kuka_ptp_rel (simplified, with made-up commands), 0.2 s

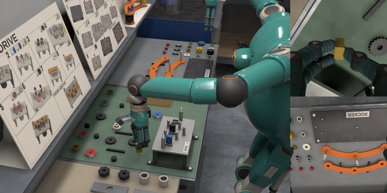R joints 82 92 -37 126 -63 106 150, 321 -295 253, 0 0 -100, -1 100 0, 126, tips 0 -75 146, 12 74 147, -12 74 147. L joints 80 84 -75 84 -81 79 -36, 487 456 66, 0 -1 -100, 60 -80 0, 9, tips 0 14 145, 12 -12 146, -12 -12 146. Torso joints 471. Base. Camera 216 1522 919, 20 -83 -52, -97 -23 0

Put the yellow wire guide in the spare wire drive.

L: PTP_REL {A1 2.35, A2 3.24, A3 1.89, A4 6.75, A5 0.85, A6 3.41, A7 -1.51}
L: GRIP(0.0)
